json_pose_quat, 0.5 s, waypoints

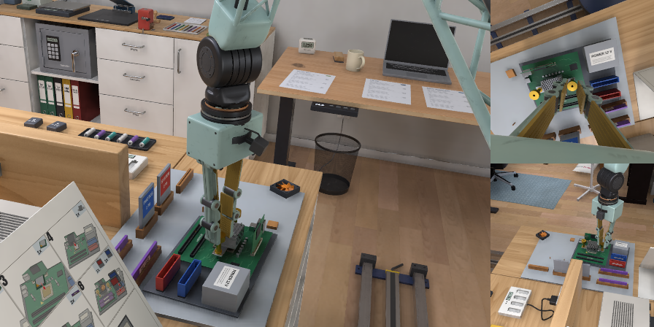R 507 -453 99, 0 0 -100, 45 89 0, 24. Base. Camera 290 388 682, 18 -87 -45, -97 -24 7
{"arm": {"position": [0.507, -0.453, 0.099], "rotation": [0.000, 0.229, 0.973, -0.001], "gripper": 0.024}, "base": [0.000, 0.000, 0.000]}

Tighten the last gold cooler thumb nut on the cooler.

{"arm": {"rotation": [0.001, 0.596, 0.803, -0.001], "gripper": 0.000}}
